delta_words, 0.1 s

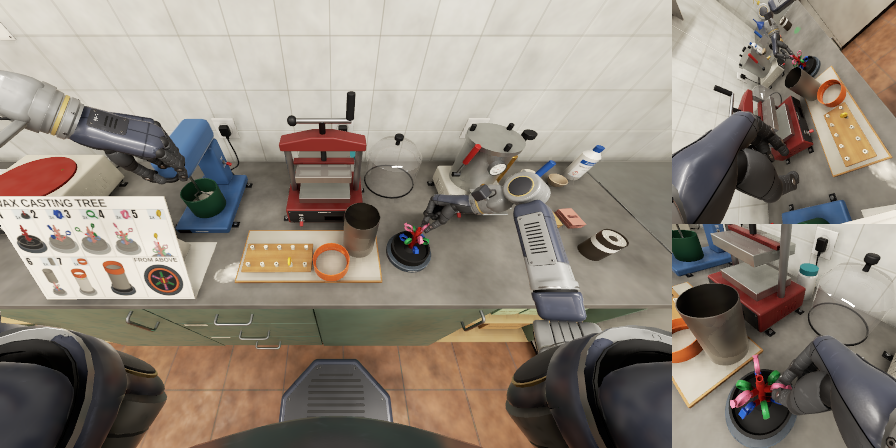R 258 518 385, -41 87 -27, -42 8 90, 0, tips 15 38 125, 17 50 125, 6 44 68, -10 41 60, -22 40 54. L -320 290 334, -4 97 24, -98 1 -19, 12, tips 15 -28 124, 15 -66 125, 7 -43 74, -9 -40 66, -21 -39 59. Base. Head 0 53. Camera 641, 0 80 61, 100 0 0

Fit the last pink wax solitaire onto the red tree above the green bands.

R right 0 tipnear 1 tipleft 1t501508498i501496498m500500500r499501500l500500500 L right 0 tipaway 0 open 1t500500500i500500500m500500500r500500500l500500500 E500500
